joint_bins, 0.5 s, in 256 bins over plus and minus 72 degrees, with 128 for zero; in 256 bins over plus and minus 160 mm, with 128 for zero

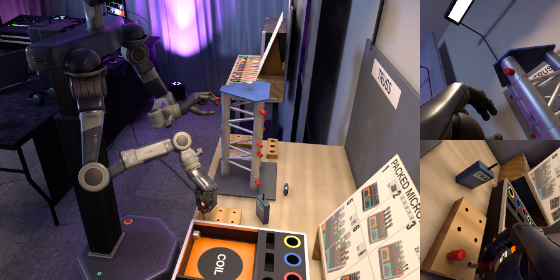R joints 64 37 -92 100 -4 -85 41, 477 -302 81, -10 -37 -93, 96 -27 1, 8, tips 15 34 124, 24 56 126, 6 57 125, -10 41 61, -21 39 54. L joints 38 24 -111 107 -86 -93 86, 452 65 292, 91 24 -33, -30 -16 -94, 27, tips 15 -26 124, 23 -68 125, 6 -68 125, -10 -41 65, -22 -39 59. Torso joints 607. Base. Camera 671 -1190 861, -16 86 -49, 98 18 -2

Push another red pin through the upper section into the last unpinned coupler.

134 124 110 148 102 125 137 0 128 128 128 128 129 128 128 128 128 127 129 126 128 129 126 142 121 134 135 156 127 118 74 128 128 128 128 128 128 128 128 128 128 129 128 128 128 128 128 128 128 128
